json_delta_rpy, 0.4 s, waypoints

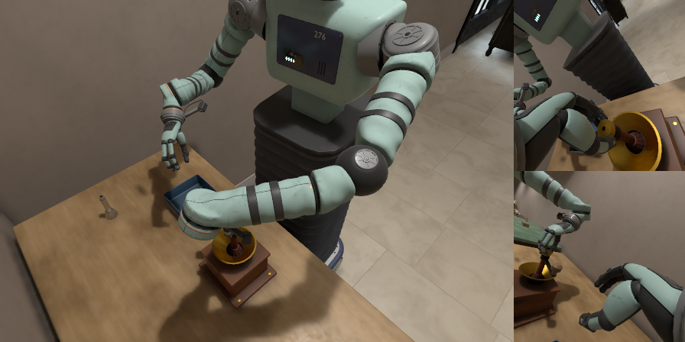R 411 -148 1061, 19 50 -85, 85 35 39, 46, tips 13 10 104, 20 69 105, 5 69 105. L 455 88 1035, 0 -2 -100, 88 47 -1, 24, tips 13 -19 104, 20 -56 105, 5 -56 105. Base. Camera 729 416 1653, -52 -47 -72, -66 75 -1

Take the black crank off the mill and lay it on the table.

{"right": {"position": {"x": -0.5, "y": 0.1, "z": 0.2}, "grip": 0.58, "thumb": {"thumb_x": 0.1, "thumb_y": -0.4, "thumb_z": 0.0}, "index": {"index_x": 0.1, "index_y": 0.1, "index_z": 0.0}, "middle": {"middle_x": -0.1, "middle_y": 0.2, "middle_z": 0.1}}, "left": {"position": {"x": -0.4, "y": 0.9, "z": -0.1}, "rotation": {"roll": 1.0, "pitch": 0.0, "yaw": 26.7}, "grip": 0.07, "thumb": {"thumb_x": 1.3, "thumb_y": -19.4, "thumb_z": -5.0}, "index": {"index_x": -0.8, "index_y": 8.1, "index_z": -2.3}, "middle": {"middle_x": 0.0, "middle_y": 7.6, "middle_z": -2.6}}, "base": {"forward": 0.1, "left": -0.1, "turn_left": 0.0}}
